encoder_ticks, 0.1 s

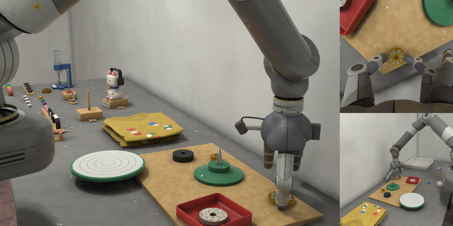R joints 49 49 33 98 -49 52 -53, 581 -238 35, 0 0 -100, 77 64 0, 48, tips 0 -37 176, 30 121 160, 0 34 178, -30 121 160. Torso joints 754. Camera -114 -771 453, 58 77 -28, 80 -60 -1
2604,2603,2420,3158,1492,2637,1448,48,0,-37,176,30,121,160,0,34,178,-30,121,160,754

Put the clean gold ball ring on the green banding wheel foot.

2605,2604,2421,3158,1493,2635,1448,33,0,-28,174,30,113,166,0,20,174,-30,113,166,754
